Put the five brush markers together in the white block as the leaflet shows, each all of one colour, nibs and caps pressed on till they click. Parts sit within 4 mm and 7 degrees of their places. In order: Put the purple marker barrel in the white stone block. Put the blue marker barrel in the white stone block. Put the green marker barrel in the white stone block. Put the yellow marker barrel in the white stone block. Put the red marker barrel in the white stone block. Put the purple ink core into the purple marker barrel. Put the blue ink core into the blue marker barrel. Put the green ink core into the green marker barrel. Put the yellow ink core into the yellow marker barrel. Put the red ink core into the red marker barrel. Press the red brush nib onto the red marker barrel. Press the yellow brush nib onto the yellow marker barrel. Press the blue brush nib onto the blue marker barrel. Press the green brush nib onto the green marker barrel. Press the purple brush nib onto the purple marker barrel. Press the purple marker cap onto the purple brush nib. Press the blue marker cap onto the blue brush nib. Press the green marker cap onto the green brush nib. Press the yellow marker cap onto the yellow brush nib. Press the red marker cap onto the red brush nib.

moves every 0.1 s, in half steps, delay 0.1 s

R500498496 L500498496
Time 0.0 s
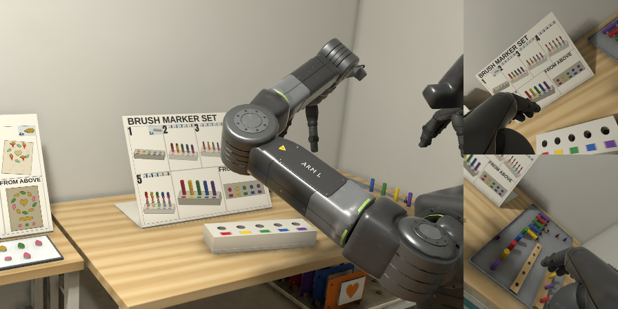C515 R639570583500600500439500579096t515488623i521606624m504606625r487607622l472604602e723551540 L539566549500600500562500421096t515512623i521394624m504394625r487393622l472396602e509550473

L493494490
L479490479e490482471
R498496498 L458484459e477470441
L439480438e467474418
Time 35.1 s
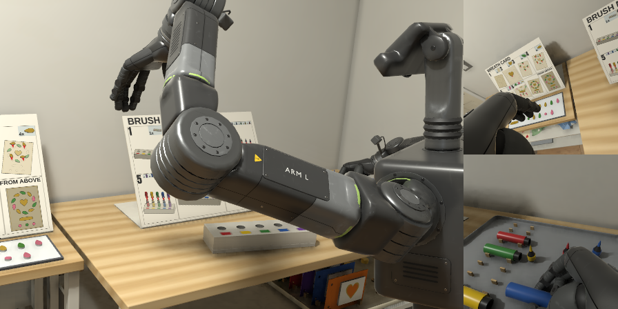C515 R597630672451580465441500581007t516530624i516560625m507544572r490540563l479539557e666568603 L465544491500600500582500443096t515512623i521394624m504394625r487393622l472396602e490544415

R495448488512486505500t500510498i501491498m500500497l500500498
R489440475518480507500t501508498i501493498m500500497r500500497l500500498
R482442465523476509500m500500497l500500498
R477452455527474510500m500500497r500501497l500501498
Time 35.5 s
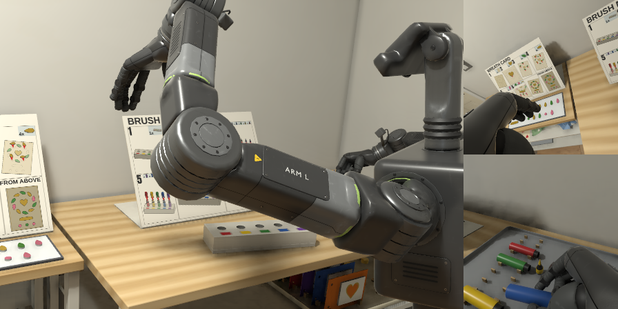C515 R596621669452581467433490574007t515530624i515561626m507544568r490540560l479539554e670571601 L465544491500600500582500443096t515512623i521394624m504394625r487393622l472396602e490544415

R473460448527472510500m500500497l500501498
R469466444525472510500
R469470442525472510500m500501497r500501498l500501499e517520487
R467474440525472512500e517516485
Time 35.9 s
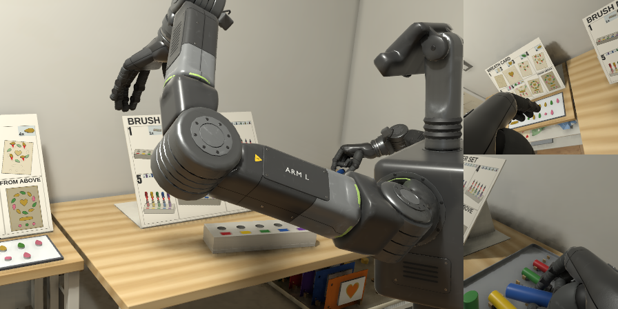C515 R590613659452584474422472556008t515530624i515561625m507544565r490541558l478540552e676578597 L465544491500600500582500443096t515512623i521394624m504394625r487393622l472396602e490544415

R470478438525472512500t501509498i501491498r500501499l500501499
R468480438527472512500t501508498i501492498r500502499
R468480438527472510500t501509498
R468482438525472510500t501508498
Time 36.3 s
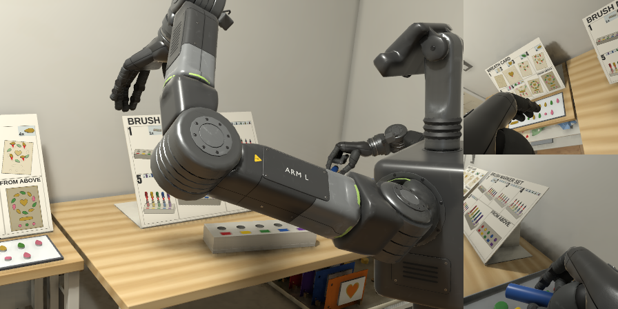C515 R583609647450585481415457532008t515530624i515561626m507545563r490543556l478542551e679582594 L465544491500600500582500443096t515512623i521394624m504394625r487393622l472396602e490544415

R468482438525472510500
R469484440525472510500
R469486440525472510500e498506500
R468486438525472512500t502508498e498500502
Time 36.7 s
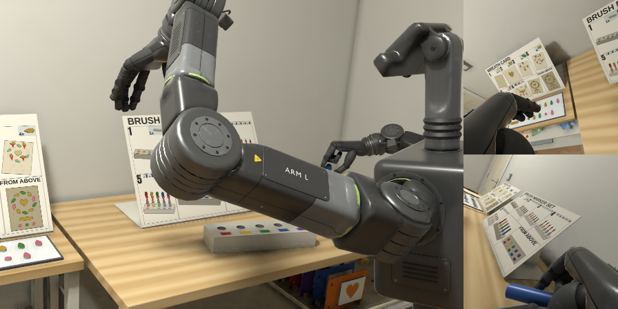C515 R576606635448584487415448505008t515530624i515561626m507545563r490543556l478542551e680585592 L465544491500600500582500443096t515512623i521394624m504394625r487393622l472396602e490544415

R468484438525472512500
R468486438525472510500
R468484438527472510500
R470486438527472510500
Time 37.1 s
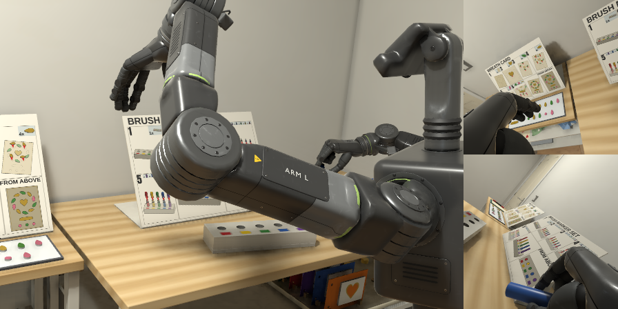C515 R569604622444583492420444477008t516530624i515561626m507545563r490543556l478542551e679585593 L465544491500600500582500443096t515512623i521394624m504394625r487393622l472396602e490544415

R469488440525472512500
R469488440525472512500e487480513
R470488438525472510500
R470490438525474510500
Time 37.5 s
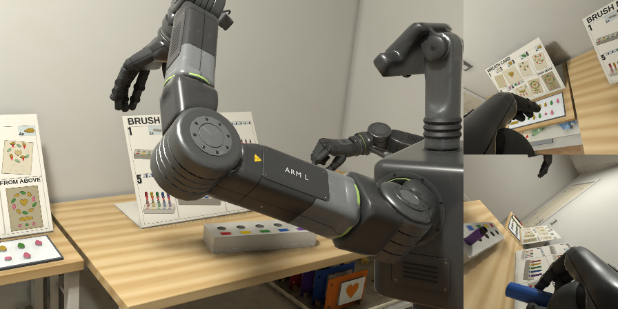C515 R562601610439579496432445451008t516530624i515561626m507545563r490543556l478542551e677583595 L465543491500600500582500443096t515512623i521394624m504394625r487393622l472396602e490544415

R468490438525472510500
R469490440527472510500t500509498
R470490438527472512500t500508498
R469490440525474512500t500509498i501491497
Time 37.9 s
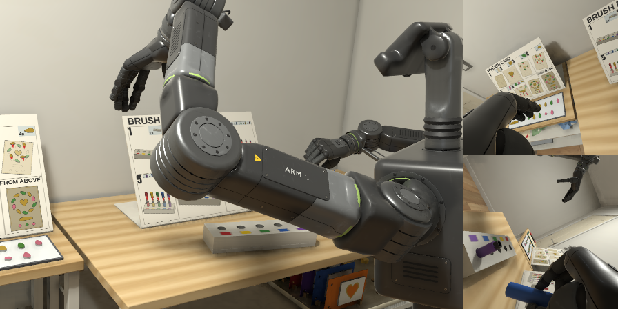C515 R555600597434575499448453429008t516530624i515561626m507545563r490543556l478542551e673575599 L464544491500600500582500443096t515512623i521394624m504394625r487393622l472396602e490543415

R470492438525472510500t500508498i501492497e463430522
R470494438527472510500t501508498e457440520
R470496438525472510500i501493498e457456518
R470496438525472512500e455466517
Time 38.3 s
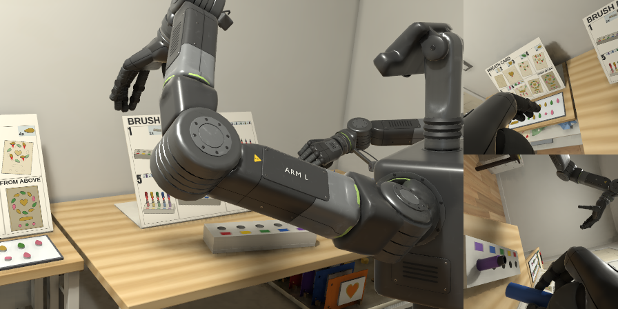C515 R548598585429571499466465412008t516530624i516561625m507545563r490543556l478542551e665562603 L464544491500600500582500443096t515512623i521394624m504394625r487393622l472396602e490544415

R469502440527472512500e453478517
R471506440527472512500t501510497i502491497e449484517
R473514442525472510500i501492497e445490517
R477522449525472510500t501508498i501493498e445490515
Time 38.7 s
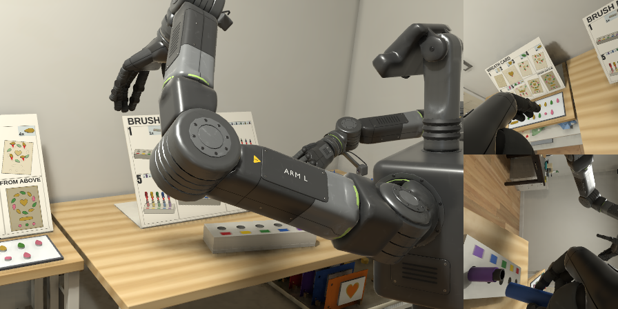C515 R541599572425566498488482402008t516530624i516561625m507545563r490543556l478542551e655556607 L464544491500600500582500443096t515512623i521394624m504394625r487393622l472396602e490544415

R482538461525474510500t501509498i501492498
R489540475519480509500t500508498i501492498
R497536486512486505500
R500522494506494502500
